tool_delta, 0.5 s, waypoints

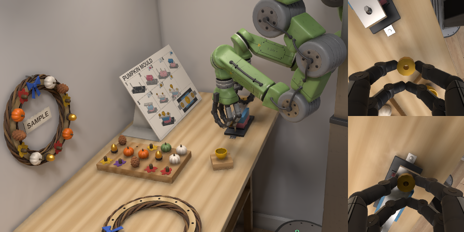R 221 722 1558, 0 100 0, 100 0 6, 23, tips 18 -19 146, 18 20 147, -18 6 142, -18 -5 142. L 124 713 1350, 0 100 -1, 60 0 -80, 24, tips 18 20 146, 18 -20 146, -18 -7 142, -18 6 142. Base. Camera 818, -4 44 90, 100 9 0

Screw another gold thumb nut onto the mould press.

R510483500501499639485t500516494i500475490m500492496r500509496 L500500500500500500485t500486495i500521492m500504498r500496498 B500500500
